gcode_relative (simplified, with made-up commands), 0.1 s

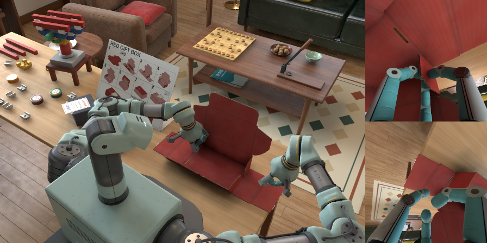R 537 -199 847, 10 26 -96, -5 97 26, 9, tips 0 0 147, 17 9 108, -16 9 108. L 578 154 781, 34 -8 -94, 1 100 -8, 0, tips 0 10 131, 6 -5 132, -4 -4 132. Base. Camera -249 -412 1806, 59 46 -67, 61 -79 0

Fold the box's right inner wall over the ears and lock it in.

T1 G91 G1 X0.0 Y0.0 Z0.0 A0.0 B0.0 C0.0 S9.6
T2 G91 G1 X0.0 Y0.0 Z0.0 A0.0 B0.0 C0.0 S6.8
